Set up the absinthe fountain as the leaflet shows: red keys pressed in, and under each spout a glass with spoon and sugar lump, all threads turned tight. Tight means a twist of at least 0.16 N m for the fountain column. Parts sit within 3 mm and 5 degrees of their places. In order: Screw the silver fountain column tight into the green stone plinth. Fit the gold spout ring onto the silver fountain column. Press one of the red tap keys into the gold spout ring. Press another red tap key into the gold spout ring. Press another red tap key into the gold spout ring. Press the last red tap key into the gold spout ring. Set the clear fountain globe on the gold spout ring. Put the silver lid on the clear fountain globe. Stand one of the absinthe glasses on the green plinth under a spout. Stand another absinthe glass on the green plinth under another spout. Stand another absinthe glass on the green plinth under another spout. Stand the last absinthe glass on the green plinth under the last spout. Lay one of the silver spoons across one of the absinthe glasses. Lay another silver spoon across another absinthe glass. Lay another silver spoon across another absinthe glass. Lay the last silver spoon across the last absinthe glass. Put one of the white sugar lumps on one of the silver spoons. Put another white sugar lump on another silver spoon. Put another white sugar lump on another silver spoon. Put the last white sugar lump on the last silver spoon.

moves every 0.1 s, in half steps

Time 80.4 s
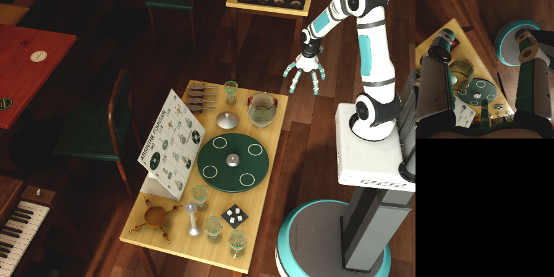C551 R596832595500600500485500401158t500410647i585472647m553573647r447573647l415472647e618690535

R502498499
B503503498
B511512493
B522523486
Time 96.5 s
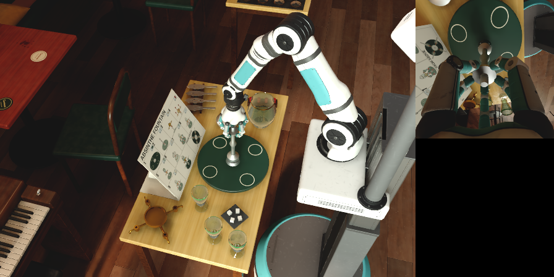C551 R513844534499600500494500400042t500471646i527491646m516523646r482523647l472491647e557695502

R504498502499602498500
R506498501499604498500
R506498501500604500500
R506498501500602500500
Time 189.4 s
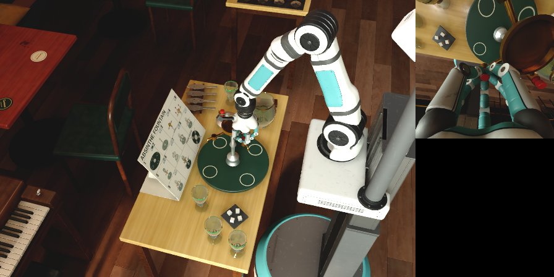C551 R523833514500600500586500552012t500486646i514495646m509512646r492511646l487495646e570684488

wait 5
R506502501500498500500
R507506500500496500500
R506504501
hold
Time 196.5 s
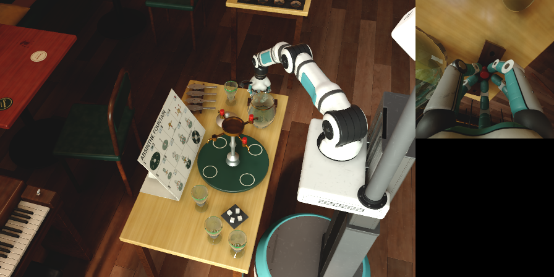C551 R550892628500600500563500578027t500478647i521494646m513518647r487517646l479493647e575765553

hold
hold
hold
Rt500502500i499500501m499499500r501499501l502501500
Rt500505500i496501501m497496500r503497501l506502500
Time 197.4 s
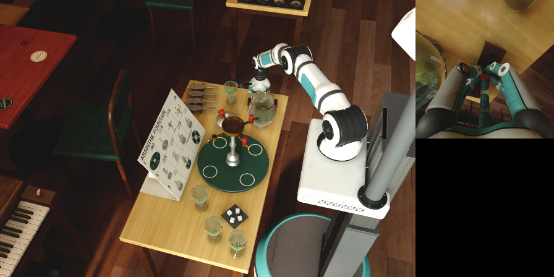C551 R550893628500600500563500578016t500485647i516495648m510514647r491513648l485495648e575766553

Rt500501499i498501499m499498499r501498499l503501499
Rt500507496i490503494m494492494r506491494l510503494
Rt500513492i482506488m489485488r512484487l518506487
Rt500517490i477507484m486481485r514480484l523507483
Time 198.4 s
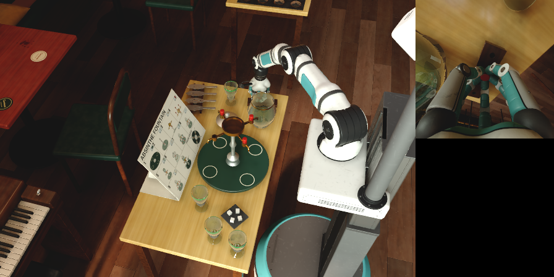C551 R550893628500600500563500578012t500486646i514496646m509512646r492512647l487496646e575766553

R502480499
R502462499
R500450497
R499444498500498500500
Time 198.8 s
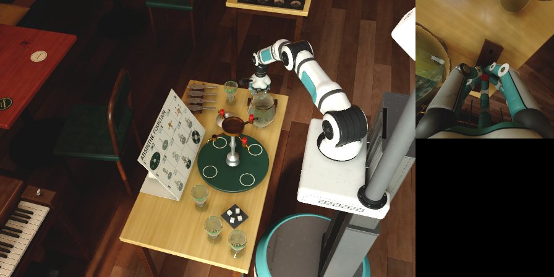C551 R550887628500600500563500578012t500486646i514496646m509512646r492512647l487496646e575759553

R492438503500496500500
R485430504500494500500
R477418493500492500500
R469410476500492500500
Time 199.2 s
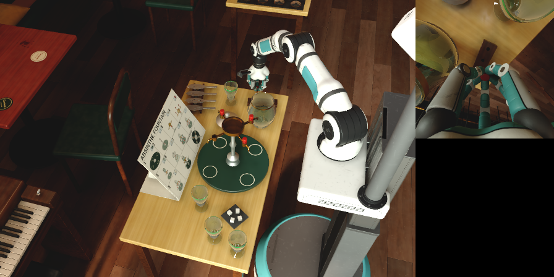C551 R547872628500600500559500581012t500486646i514495646m509512646r492512647l488497646e574747551

R461412449
R457420427
R457426414
R458432409499502498500m486483486r512481485l521505486
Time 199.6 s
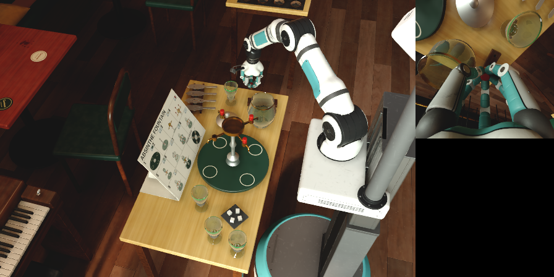C551 R538854615500600501558499582012t500486646i514495647m510512646r493512646l488497646e570726542

R458436406
R460436405498502501500
R461438404498502501500
R461440404498504501500
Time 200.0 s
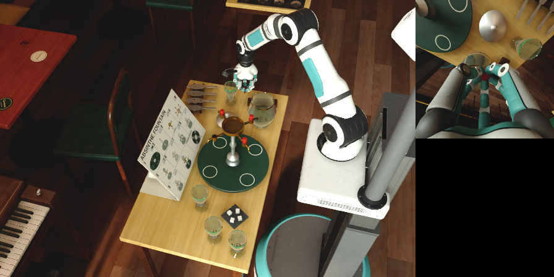C551 R528840594500600501559499581012t500486646i514496647m509513646r492511646l488495646e567709528

R462440401i478508485l520508487
R462442401499502498500
R460446399i476502485m490480486r515486487l517511488
R459450398498502501500i474499484m496478487r515488488
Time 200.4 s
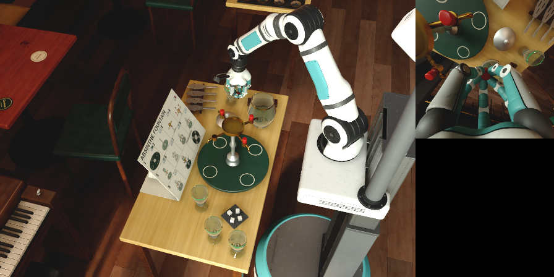C551 R519828572500600501561499580011t500486646i517500647m503515645r491508645l490495646e566696513

R456456397498502501500
R454462397i473499484m497478487l516511488
R449470398
R446478397498502501500i473499483m497477487r515488489
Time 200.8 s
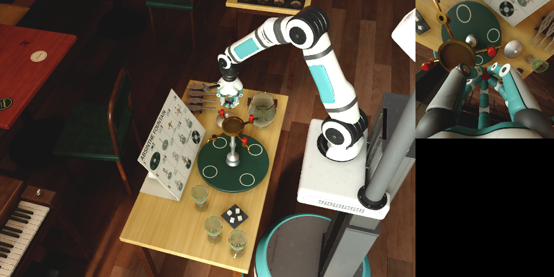C551 R509820549500600501561499579011t500486646i517497648m506514646r492509645l490496645e566689499

R442490398
R443502403498502501500t500516490i472501482r513488489l515510489
R449522418i471503482m492478486r511487490l514509490
R461540436i471505481r509487490l513507491
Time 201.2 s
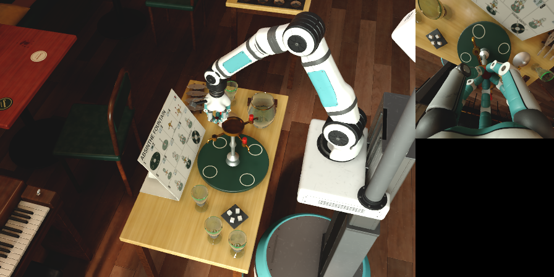C551 R496821528500600501562499578011t500486646i518493648m511512646r496510645l491498644e561689492

R476542463
R491536485500502500500t501515490i471506481r507487491l512505492
R500520497
R503506500498500501500
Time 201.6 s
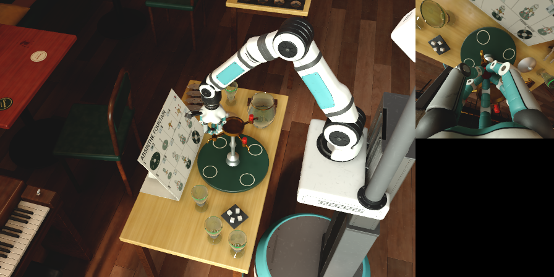C551 R492829523500600501563499578011t500486646i518493648m511512646r496510645l491497645e556692492

Rt501516490i471507480l512505492
Rt501516490l512504492
Rt502516491i471508480r507488492
Rt502516491m490478485r506488492l512504493
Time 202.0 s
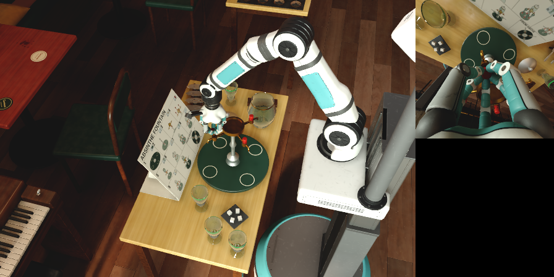C551 R492829523500600500563500578011t500486646i518493648m511512646r496510645l491497645e556692492

Rt502516490i470508480l511504493
Rt502511493i476506485m493483490r502494497l504502498
Rt502511493
Rt502511493i476507485m493483489r502494497
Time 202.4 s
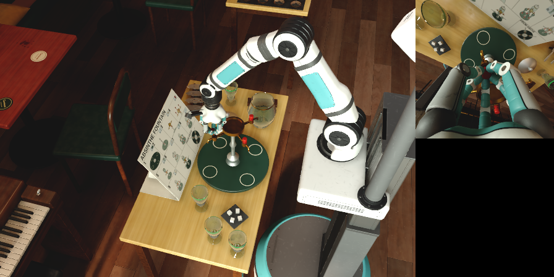C551 R492829523500600500563500578012t500486646i518494648m511512646r495510645l490497645e556692492

R502498503t502512493r502494497l505501497
R504500505t502513493i475507484
Rt502513493
R503498500t502513493
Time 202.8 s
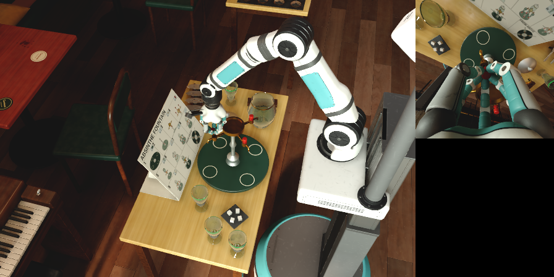C551 R493829523500600500563500578012t500485646i518494648m510512646r494510646l490496645e556692492

Rt502513493r503495497
Rt502513493
Rt502513493
Rt502513493
Rt502513493
Rt502513493
Rt502513493
Rt502513493
Rt502513493
Rt502513492
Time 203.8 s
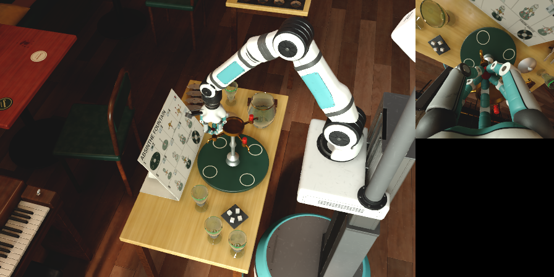C551 R493829523500600500563500578012t500486646i518495648m509513646r494510646l489496645e556692492

Rt502513492
R504500499500500503500t502515490i468508477m493479486r506492494l509502495
R508500497500500507500t502516490i467508476m492478486l510503495
R509502498500500507500t502516490
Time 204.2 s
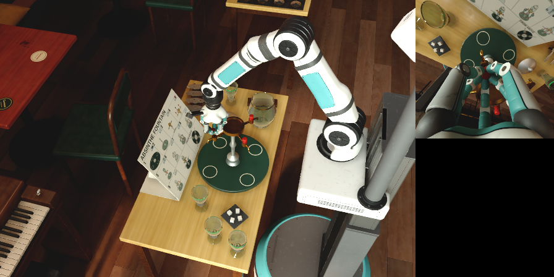C551 R493829523498600500563501578011t500486646i517495647m509512646r494510646l490496645e557692492

R509504498500500507500t502516490i469507478
R506508498500500507500t502516490i470507479
R504514499t502516490
R503518500t502516490i469507478m493477486r506492495l509502495
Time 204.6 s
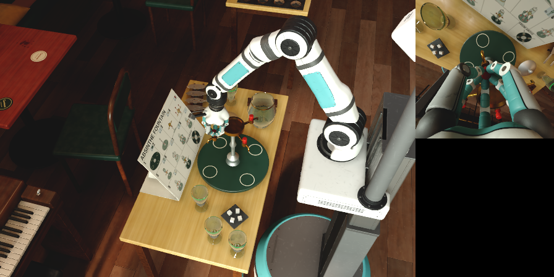C551 R494831523493600500563504578011t500486646i518495647m509513646r494510645l490496646e557691492

R500516500500500497500t502516490m493477485
R499512498504500495500t502516490
R499508498505500494500t502516490
R499506498505500494500t502516490r506493495l508502495
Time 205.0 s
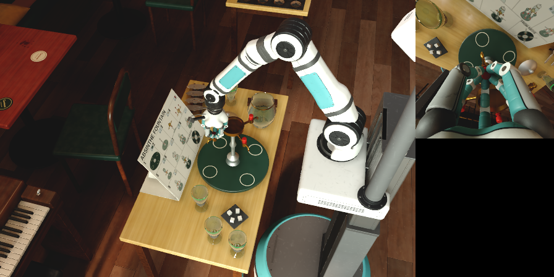C551 R493835522497600502563500578011t500486646i517495647m509512646r494510646l490496646e554693492

R502510499502500493500t502516490
R502514499t502516490i470507479
R503516500502500499500t502517489i469507478m492476484r506492494l510503495
R506516501t503518488i467508475m491474482r508489492l512504493
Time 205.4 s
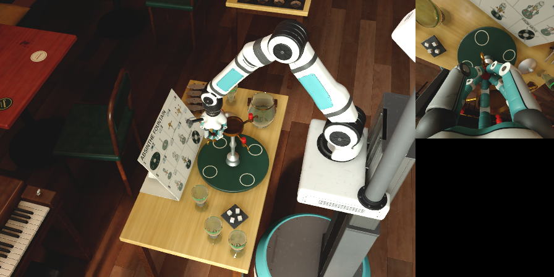C551 R493836522500600504563497578011t500486646i517495647m509512646r494510645l490496645e552695492

Rt500519488i470509479m484478481r514479481l524508481
Rt500520487i469510478m483477480r515478480l525509480
hold
Rr514479481
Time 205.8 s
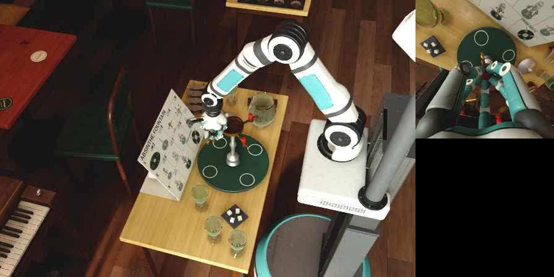C551 R493836522499600505563497578010t500486645i518495647m508513645r494509645l491496644e552695492

R506508501
R506496501497500500500
R506490501495500504500
R507488502493500508500
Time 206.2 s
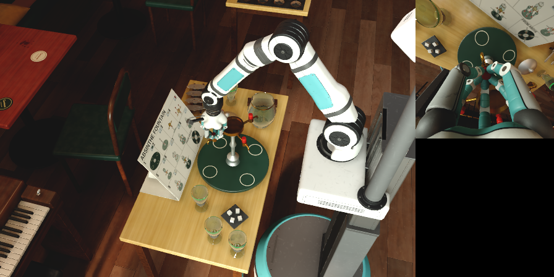C551 R493835522498600503563499578010t500486645i518496647m508513646r494509645l491496645e553694492

R508486504495500509500
R507486502
R504488499498500501500
R503492500498500501500
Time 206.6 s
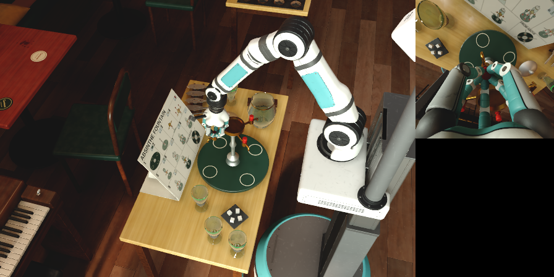C551 R494833523494600500563504578010t500487645i518496647m508513646r494509645l491497645e556692493

hold
hold
hold
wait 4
Rt500519488i468507478m485475480r516479480l524509481
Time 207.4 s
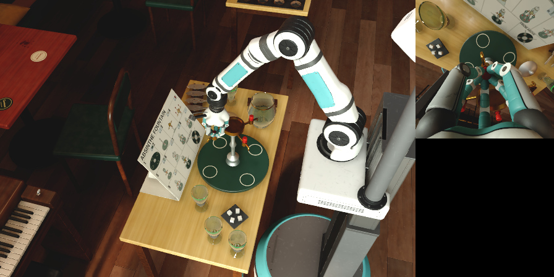C551 R494833523493600500563504578010t500487645i518496647m507514646r494509645l491497645e556692493

hold
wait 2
R500502500
R499506498
hold
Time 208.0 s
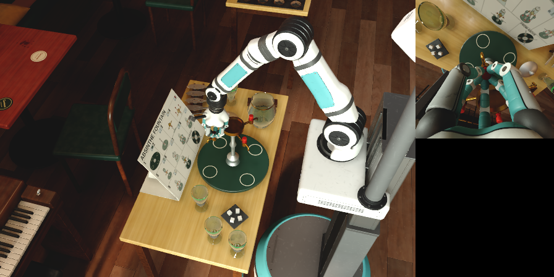C551 R493834522493600500563504578010t500486645i518496647m508513646r494509645l491496645e556693493

R502500499
R503498500500502500500
hold
hold
Rt500515492i475506485m489480486r513484487l518507487
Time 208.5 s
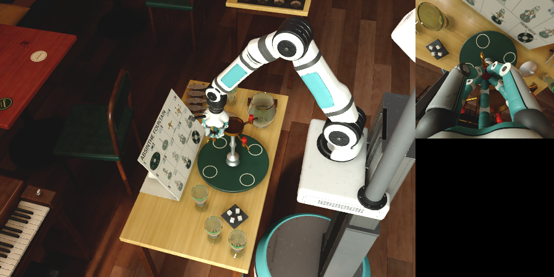C551 R493834522493600500563504577010t500486645i518496647m508513646r494509645l491496645e555693493

Rt500505497i491502496m496493496r505494496l507503496
Rt500499500i500500501m500501500r499500500l499500500
Ri501500500
Rt500500499m500500499r500500499
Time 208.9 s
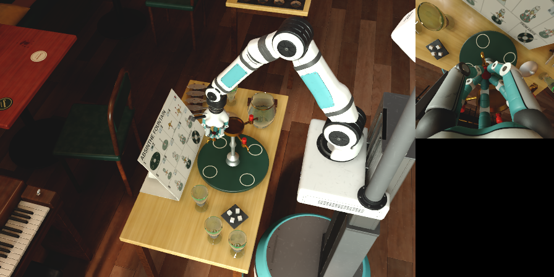C551 R494834522493600500563504577015t500484646i520495648m509515646r492511646l489496645e555693493

Rt500500499i500500499m500500499r500501499l500500499
Rt500498499i502499499m502502499r499502499l498499499
Rt500493500i505497499m505505500r495508500l490497500
Rt500488500i508496498m507507500r493510501l487496501
Rt500491501i505497499m505505501
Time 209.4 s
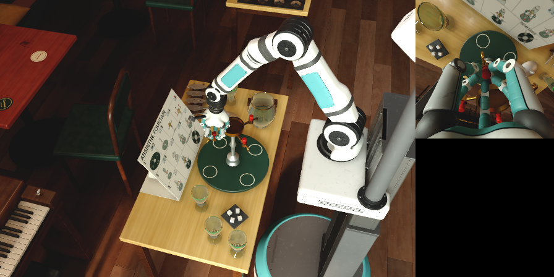C551 R494834522494600500563504577030t500476646i525493646m514520646r488518645l480493645e555693493

Rt500496501i502498500
Rr498502501
Rl499500501
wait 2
R504476502t500496500i503499500m503503500r497503500l496499500
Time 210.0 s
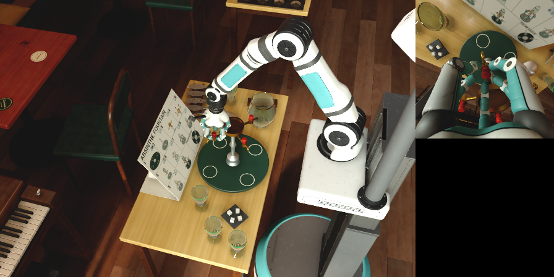C551 R494834522494600500563504577036t500474647i526491647m515522646r485521646l475492647e555693493

R508454507t500493500i506498500m505506500r495506500l493498500
R521444521499500498500t500490500i509497500m506508500r494508500l490497500
R538448539498500497500t500489500i511497500m507509500r493510500l489497500
R554468564496502495500t500489500i511497500m507510500r493510500l488496500
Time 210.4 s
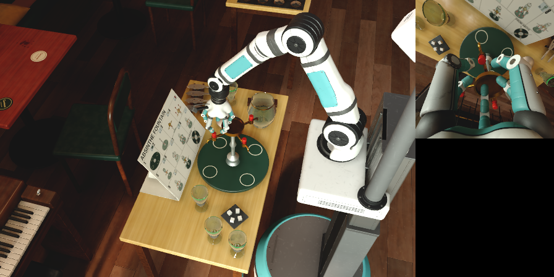C551 R498823527494600499563504577054t500464647i533489647m521528646r479528646l467489647e563688492

R569488580497504492500t500488500i512496500m507510500r493510500l488496500
R579500590497504492500t500488500i512496500m507510500r493510500l488496500
R583502595497502492500t500488500i512496500m507510500r493510500l488496500
R585504594498504494500t500489500i512496500m507510500r493510500l489496500
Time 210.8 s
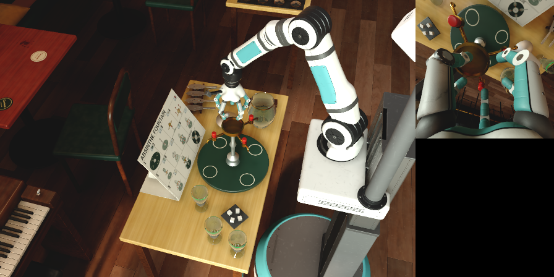C551 R514822546499600496565503576082t500450647i547485647m529540646r471540647l453485647e568688500

R585508594498504494500t500489500i512496500m508510500r493510500l488496500
R580518595499506496500t500489500i512496500m508510500r493510500l488496500
R578530594502506496500t500488500i511496500m507510500r493510500l488496500
R573540592504508499500t500489500i510497500m507509500r493509500l489497500
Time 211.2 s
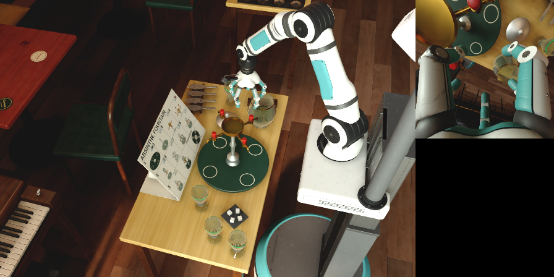C551 R532827567502600495569502573110t500436647i560480647m537551647r463551647l440480647e572692511

R569550590506508501500
R565558588506510501500
R561564582506510501500
R551568569507508502500m500501500
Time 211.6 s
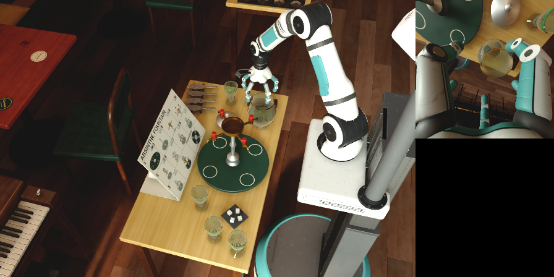C551 R545837585501600497573501568125t500429647i566479647m542557647r459557647l433478647e575702526

R540568552
R523558530504502502500
R509544511503502500500
R502522499
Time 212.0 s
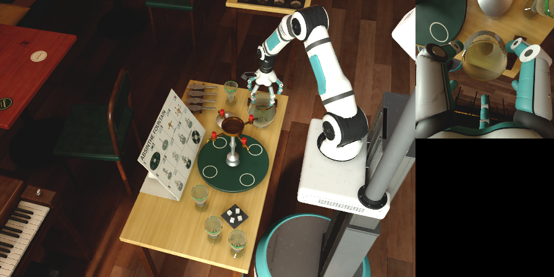C551 R552852595500600499575501566125t500429647i567478647m542557647r459557647l432478647e576711535

hold
R500498497
hold
hold
hold
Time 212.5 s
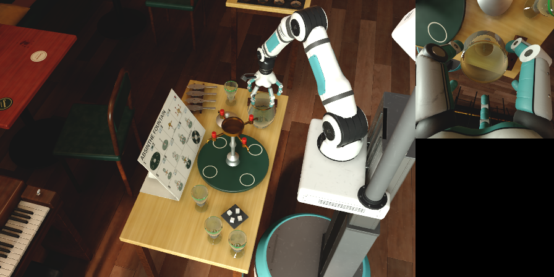C551 R552853595500600500575500566125t500429647i567478647m542557647r459557647l432478647e576712535

hold
hold
R501498494
hold
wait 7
